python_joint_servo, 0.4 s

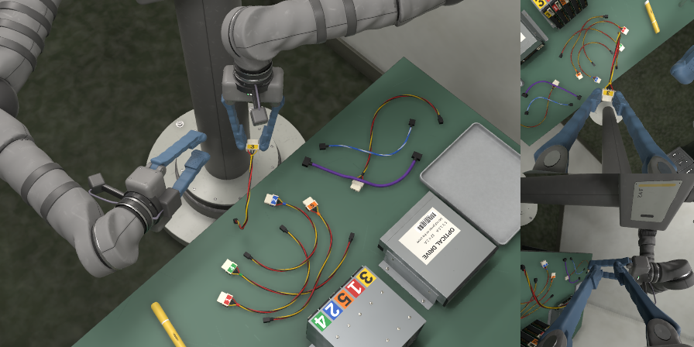R joints 81 38 -81 69 -72 129 -64, 485 -128 302, -65 69 -30, -39 3 92, 26. L joints 100 19 -91 111 -124 102 -138, 458 -23 230, 19 -9 -98, -33 -94 2, 23. Camera 1142 -184 1456, -45 11 -89, 28 96 -2
right.servo_j([1.421, 0.662, -1.413, 1.200, -1.251, 2.250, -1.121])
right.gripper.move(0.026)
left.servo_j([1.738, 0.336, -1.583, 1.946, -2.157, 1.775, -2.412])
left.gripper.move(0.023)

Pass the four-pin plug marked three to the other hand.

right.servo_j([1.333, 0.628, -1.336, 1.215, -1.102, 1.978, -0.772])
left.servo_j([1.813, 0.423, -1.540, 2.045, -2.095, 1.767, -2.575])
left.gripper.move(0.015)
